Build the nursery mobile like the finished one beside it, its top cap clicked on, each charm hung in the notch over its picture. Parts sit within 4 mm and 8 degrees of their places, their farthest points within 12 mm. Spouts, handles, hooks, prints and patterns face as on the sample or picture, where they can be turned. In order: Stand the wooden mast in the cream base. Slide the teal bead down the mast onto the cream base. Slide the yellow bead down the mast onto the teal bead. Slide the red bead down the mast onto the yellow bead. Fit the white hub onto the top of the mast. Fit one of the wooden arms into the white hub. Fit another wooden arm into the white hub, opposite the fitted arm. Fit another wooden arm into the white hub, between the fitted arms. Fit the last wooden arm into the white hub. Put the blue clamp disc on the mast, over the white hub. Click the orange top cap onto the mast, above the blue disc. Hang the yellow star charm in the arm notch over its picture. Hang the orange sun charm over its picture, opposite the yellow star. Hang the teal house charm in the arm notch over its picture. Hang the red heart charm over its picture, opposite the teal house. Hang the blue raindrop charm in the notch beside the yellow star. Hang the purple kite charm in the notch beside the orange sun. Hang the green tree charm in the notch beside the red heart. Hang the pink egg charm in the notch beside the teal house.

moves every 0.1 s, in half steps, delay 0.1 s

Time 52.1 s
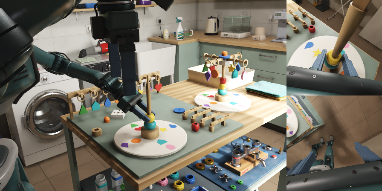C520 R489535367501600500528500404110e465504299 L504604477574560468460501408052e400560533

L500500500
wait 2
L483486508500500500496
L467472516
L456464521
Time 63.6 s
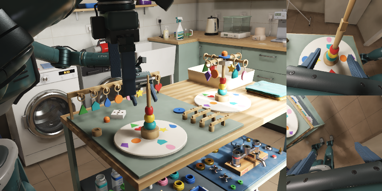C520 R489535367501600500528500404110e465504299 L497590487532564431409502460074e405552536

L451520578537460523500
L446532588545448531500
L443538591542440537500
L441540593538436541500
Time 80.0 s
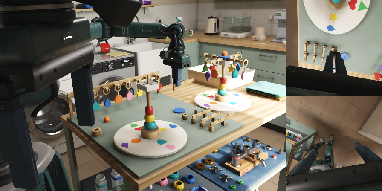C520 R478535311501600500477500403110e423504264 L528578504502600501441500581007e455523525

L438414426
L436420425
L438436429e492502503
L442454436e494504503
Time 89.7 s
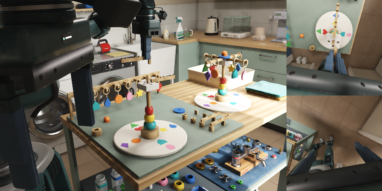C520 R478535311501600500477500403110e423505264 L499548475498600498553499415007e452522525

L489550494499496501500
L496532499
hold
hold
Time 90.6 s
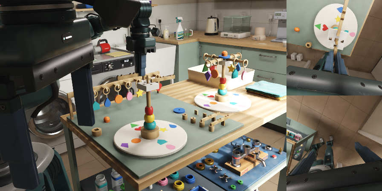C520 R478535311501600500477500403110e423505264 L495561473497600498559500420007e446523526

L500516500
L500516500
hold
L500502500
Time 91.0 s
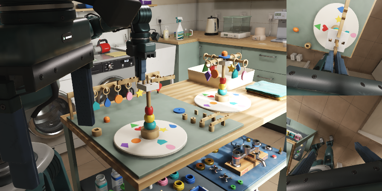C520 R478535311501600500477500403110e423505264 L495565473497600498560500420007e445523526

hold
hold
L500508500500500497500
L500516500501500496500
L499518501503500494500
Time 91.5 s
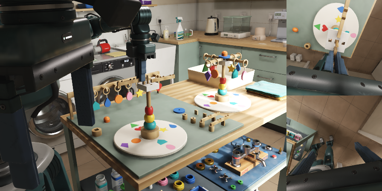C520 R478535311501600500477500403110e423505264 L495566473498600498560500420007e444523526

L500516500
L500510500501500499500
hold
hold
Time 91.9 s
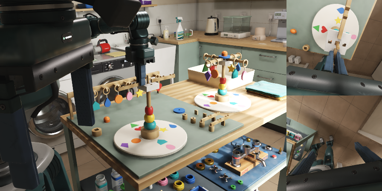C520 R478535311501600500477500403110e423505264 L495569473500600499560499420007e443523527

L500500500500500500510
L500500500500500500508
hold
hold
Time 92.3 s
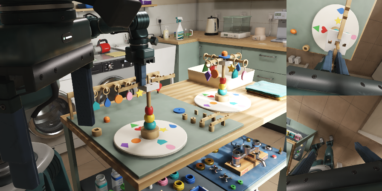C520 R478535311501600500477500403110e423505264 L495569473501600500560499420016e443523527

hold
hold
L500478500500500500507
L500456500
L506444500
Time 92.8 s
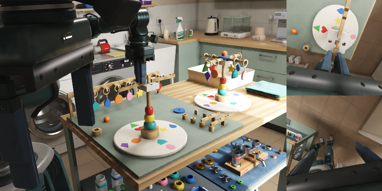C520 R478535311501600500477500403110e423505264 L495566473501600500560499420020e443523527

L516446501
L535462501
L557482503
L582506508
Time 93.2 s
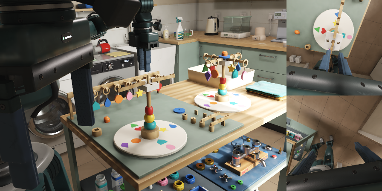C520 R478535311501600500477500403110e423505264 L502556473501600500560499420022e452523525

L600528513
L606546518
L606556524501500499500
L600564530
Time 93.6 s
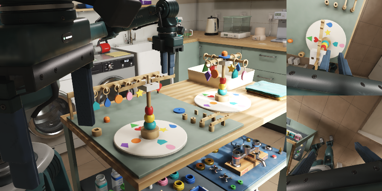C520 R478535311501600500477500403110e423505264 L525564477500600500560500420022e466524521

L595570535e545508480
L589576541e542506480
L582580545
L575584549
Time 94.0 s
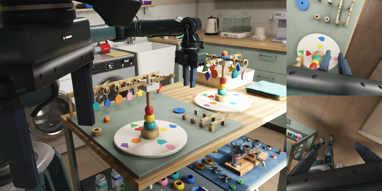C520 R478535311501600500477500403110e423504264 L542578484500600499560500420022e474526517

L565590554
L552598552
L541602549
L527594535
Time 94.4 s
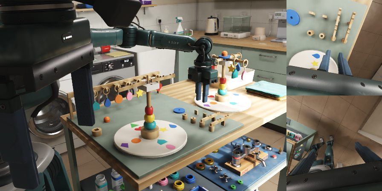C520 R478535311501600500477500403110e423504264 L557601496500600499560500420022e484533510

L514582523
L506562511
L501546504
L501538501501500499500
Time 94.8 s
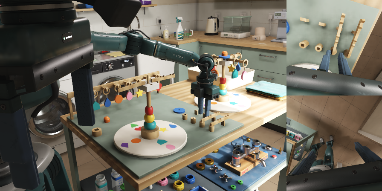C520 R478535311501600500477500403110e423504264 L559614499500600499560499420022e486537507

L499534501
L500520500
hold
L500500500
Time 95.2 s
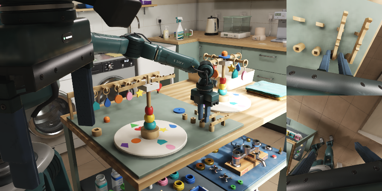C520 R478535311501600500477500403110e423504264 L559620499501600500560500420022e488540505

hold
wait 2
L500500500500500500478
hold
hold
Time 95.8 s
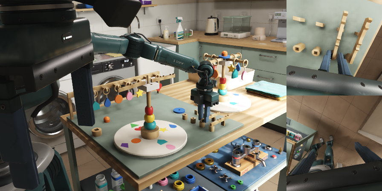C520 R478535311501600500477500403110e423504264 L559620499501600500560500420011e487540505

hold
hold
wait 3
L500486500
L500472500
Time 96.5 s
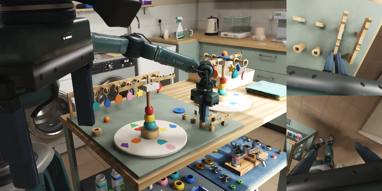C520 R478535311501600500477500403110e423504264 L558619499500600500560500420007e487540506

L500464500
L499462499
L496450499500502500500
L489436494500506500500
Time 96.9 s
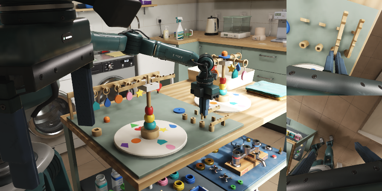C520 R478535311501600500477500403110e423504264 L558611499501600500560500420007e486537507

L475416486500520500500
L462404479500534500500
L448400473500546500500
L441404469499554501500
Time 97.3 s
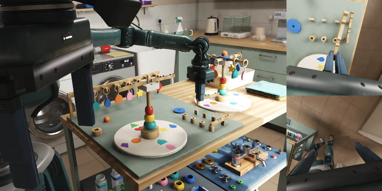C520 R478535311501600500477500403110e423504264 L552592495502600501544500410007e480531513

L435410463500562503500
L432414460500568503500
L428416459499570501500
L424420458499572501500
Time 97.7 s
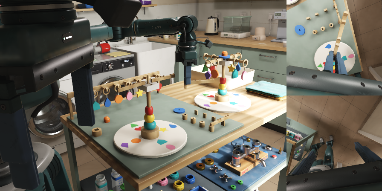C520 R478535311501600500477500403110e423504264 L535570486502600500491500400007e468525520

L419424456499576501500
L417430456500576503500
L417444459500574503500
L419460462499568501500
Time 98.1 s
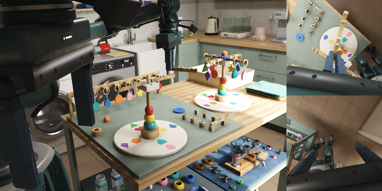C520 R478535311501600500477500403110e423504264 L520557478502600500445502416007e462523522

L435484469499552501500
L452506477499534501500
L472526486499518501500
L486536494499508501500
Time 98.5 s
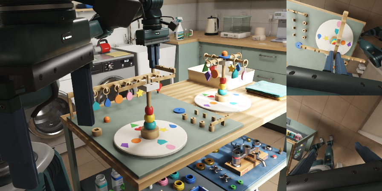C520 R478535311501600500477500403110e423504264 L506556472502600500420501440007e455522524

L494524497
hold
hold
L500512500501498501500
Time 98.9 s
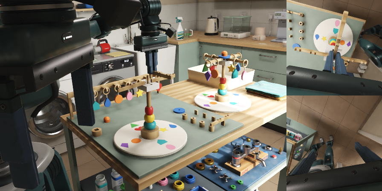C520 R478535311501600500477500403110e423504264 L505559472501600499419501441007e454522525

L500524500501498504500
L501524499
L503518500
L500516500
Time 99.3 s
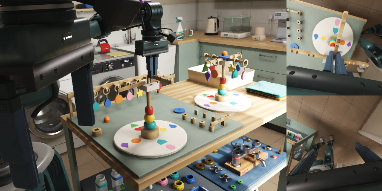C520 R478535311501600500477500403110e423504264 L506563472500600500420500441007e454523525

L499516501
L500510500
hold
hold
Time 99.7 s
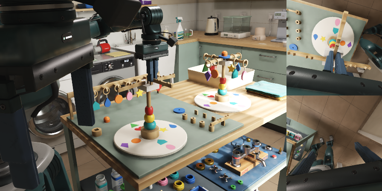C520 R478535311501600500477500403110e423504264 L506566472500600500420500441007e454523525

hold
L500506500
L500512500
L500516500
L499516501
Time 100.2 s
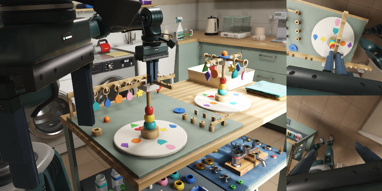C520 R478535311501600500477500403110e423504264 L506568472500600500420500441007e453523525

L499510501
hold
hold
L500500500500500500510
L500500500500500500508
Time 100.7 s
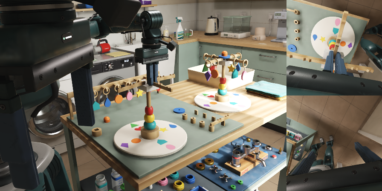C520 R478535311501600500477500403110e423504264 L506569472500600500420500441007e453523525

hold
hold
hold
hold
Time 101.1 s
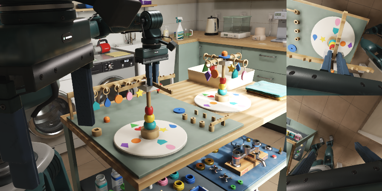C520 R478535311501600500477500403110e423504264 L506569472500600500420500441015e453523525

L500478500500500500507
L503454500
L507446501500502500500
L514452503500506500500
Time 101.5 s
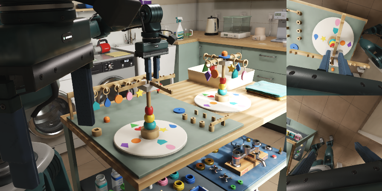C520 R478535311501600500477500403110e423504264 L506561472500600500419500441022e455522525

L534474508500518500500
L557500514500536500500
L579530520500556500500
L593554523500570500500
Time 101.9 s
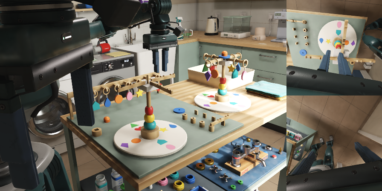C520 R478535311501600500477500403110e423504264 L518560475500600500407500464022e462524522

L598568527501578499500
L596574528500580497500
L595578530500580497500
L593582528500578497500
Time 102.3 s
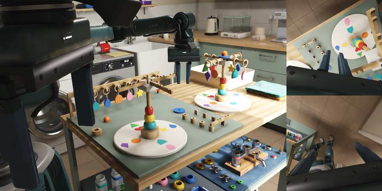C520 R478535311501600500477500403110e423504264 L536573480500600500401500515022e471527519

L591586528500574497500e555520465
L586588527500570497500
L583592527500564497500
L575596524501554499500
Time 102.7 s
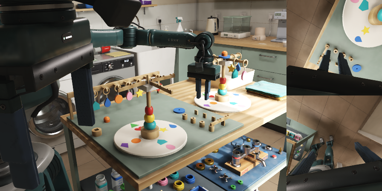C520 R478535311501600500477500403110e423504264 L556592486500600499423501564022e483532511

L557592517501536499500
L537584511500520497500
L518566507
L506548503
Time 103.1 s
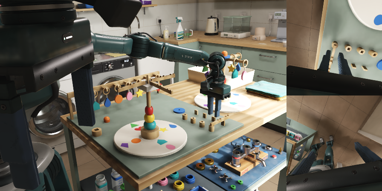C520 R478535311501600500477500403110e423504264 L567612490500600499440501580022e494541498

L500540500501500499500
L500534500
L500522500
hold
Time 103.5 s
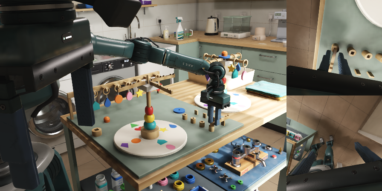C520 R478535311501600500477500403110e423504264 L567620489501600500441501580022e494544496

hold
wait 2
L500500500500500500478
hold
hold
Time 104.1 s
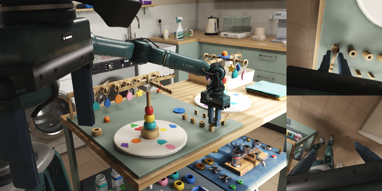C520 R478535311501600500477500403110e423504264 L567620489501600500441501580016e494544497

hold
hold
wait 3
L500486500
L500472500
